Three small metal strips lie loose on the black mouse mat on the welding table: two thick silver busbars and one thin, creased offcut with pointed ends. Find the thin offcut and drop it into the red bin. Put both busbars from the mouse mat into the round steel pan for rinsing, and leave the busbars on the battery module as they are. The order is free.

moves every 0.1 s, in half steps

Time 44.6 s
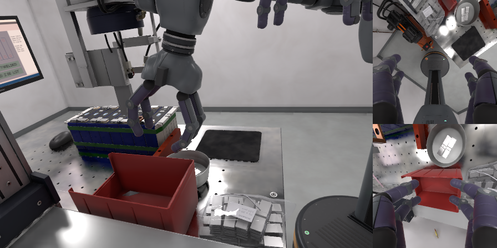C525 R483550356468594505587532462070t522455674i522544674m478545674r478455674e549475448 L555502356500600500457500590151t522588676i522412676m478412676r478588676e639454293

R549490516501500488500
R533494513500500490500
R518498505
hold
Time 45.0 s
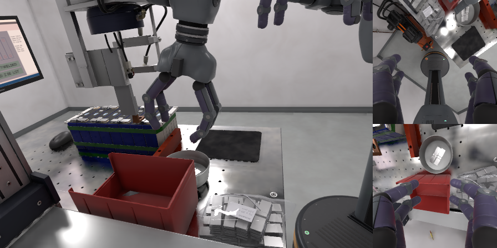C525 R491548359473596504589526462070t522455674i522544674m478545674r478455674e548473453 L556502356500600500457500590151t522588676i522412676m478412676r478588676e639454293

hold
hold
hold
hold
R500500502
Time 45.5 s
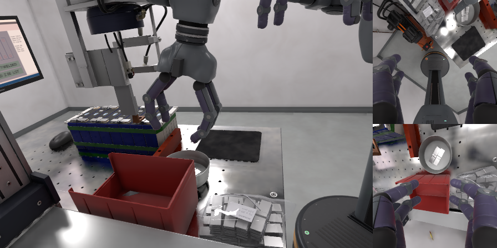C525 R491548358474596505589526462070t522455674i522544674m478545674r478455674e548473453 L555502356500600500457500590151t522588676i522412676m478412676r478588676e639454293

hold
hold
hold
hold
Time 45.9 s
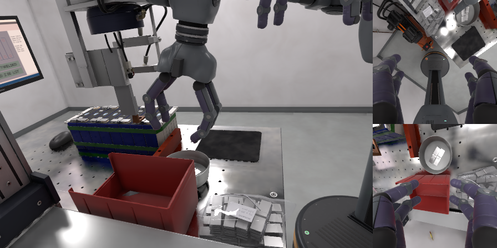C525 R491548359474596505589526462070t522455674i522544674m478545674r478455674e548473453 L555502356500600500457500590151t522588676i522412676m478412676r478588676e639454293

hold
hold
hold
hold
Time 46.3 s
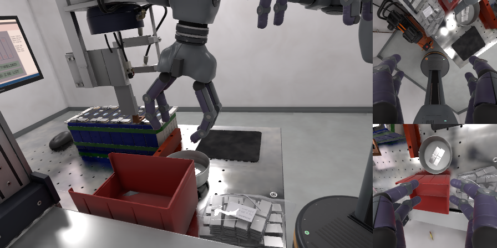C525 R491548359474596505589526462070t522455674i522544674m478545674r478455674e548473453 L555502356500600500457500590151t522588676i522412676m478412676r478588676e639454293

done
